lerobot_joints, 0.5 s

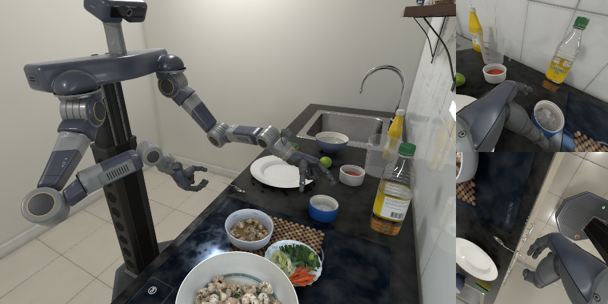R joints 64 49 -110 125 -133 58 -11, 361 7 982, 30 93 -20, 5 -23 -97, 29, tips 15 25 124, 23 69 125, 6 69 125, -10 40 66, -22 39 59. L joints 11 45 -34 63 2 -48 88, 746 120 988, 53 -53 -67, -71 -71 0, 96, tips 15 12 123, 24 -106 124, 6 -107 126, -10 -40 66, -21 -39 60. Torso joints 640. Camera 869 -662 1489, -46 77 -44, 87 50 -3
{"right_j1.pos": 64.1, "right_j2.pos": 49.5, "right_j3.pos": -109.9, "right_j4.pos": 125.4, "right_j5.pos": -133.0, "right_j6.pos": 57.9, "right_j7.pos": -11.3, "right_grip.pos": 31, "right_thumb_x.pos": 15.0, "right_thumb_y.pos": 25.0, "right_thumb_z.pos": 124.1, "right_index_x.pos": 23.5, "right_index_y.pos": 69.3, "right_index_z.pos": 125.4, "right_middle_x.pos": 6.4, "right_middle_y.pos": 69.3, "right_middle_z.pos": 124.9, "right_ring_x.pos": -9.7, "right_ring_y.pos": 39.8, "right_ring_z.pos": 65.7, "right_little_x.pos": -21.5, "right_little_y.pos": 39.0, "right_little_z.pos": 59.2, "left_j1.pos": 11.3, "left_j2.pos": 45.4, "left_j3.pos": -34.1, "left_j4.pos": 62.7, "left_j5.pos": 1.7, "left_j6.pos": -47.6, "left_j7.pos": 88.2, "left_grip.pos": 100, "left_thumb_x.pos": 14.7, "left_thumb_y.pos": 11.9, "left_thumb_z.pos": 122.8, "left_index_x.pos": 24.0, "left_index_y.pos": -106.1, "left_index_z.pos": 124.1, "left_middle_x.pos": 5.7, "left_middle_y.pos": -106.7, "left_middle_z.pos": 125.5, "left_ring_x.pos": -9.7, "left_ring_y.pos": -40.1, "left_ring_z.pos": 65.8, "left_little_x.pos": -21.4, "left_little_y.pos": -39.1, "left_little_z.pos": 59.8, "t1.pos": 640.2}

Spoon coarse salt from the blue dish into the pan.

{"right_j1.pos": 58.0, "right_j2.pos": 40.5, "right_j3.pos": -113.0, "right_j4.pos": 113.5, "right_j5.pos": -142.1, "right_j6.pos": 52.5, "right_j7.pos": -12.2, "right_grip.pos": 31, "right_thumb_x.pos": 15.1, "right_thumb_y.pos": 24.4, "right_thumb_z.pos": 124.1, "right_index_x.pos": 23.4, "right_index_y.pos": 69.7, "right_index_z.pos": 125.4, "right_middle_x.pos": 6.3, "right_middle_y.pos": 69.7, "right_middle_z.pos": 124.9, "right_ring_x.pos": -10.0, "right_ring_y.pos": 39.9, "right_ring_z.pos": 66.3, "right_little_x.pos": -21.4, "right_little_y.pos": 39.0, "right_little_z.pos": 59.8, "left_j1.pos": 11.3, "left_j2.pos": 45.4, "left_j3.pos": -34.1, "left_j4.pos": 62.7, "left_j5.pos": 1.7, "left_j6.pos": -47.6, "left_j7.pos": 88.2, "left_grip.pos": 100, "left_thumb_x.pos": 14.7, "left_thumb_y.pos": 12.2, "left_thumb_z.pos": 123.6, "left_index_x.pos": 23.9, "left_index_y.pos": -106.3, "left_index_z.pos": 124.4, "left_middle_x.pos": 5.7, "left_middle_y.pos": -106.7, "left_middle_z.pos": 125.4, "left_ring_x.pos": -9.8, "left_ring_y.pos": -40.3, "left_ring_z.pos": 65.5, "left_little_x.pos": -21.1, "left_little_y.pos": -39.1, "left_little_z.pos": 59.8, "t1.pos": 639.7}
